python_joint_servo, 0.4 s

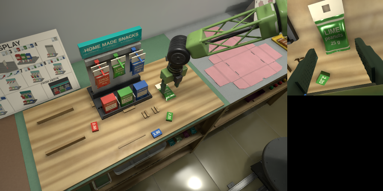R joints 1 51 76 0 53 48, 1022 -21 71, 0 -1 -100, -75 -66 0, 71. Torso joints 554. Base. Camera 1066 561 806, 8 -57 -82, -98 -21 5
arm.servo_j([0.020, 0.892, 1.321, -0.006, 0.929, 0.831])
arm.gripper.move(0.071)
torso.move(0.554)
base.move(0.000, 0.000, 0.000)

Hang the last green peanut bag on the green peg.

arm.servo_j([0.031, 0.939, 1.308, -0.006, 0.893, 0.820])
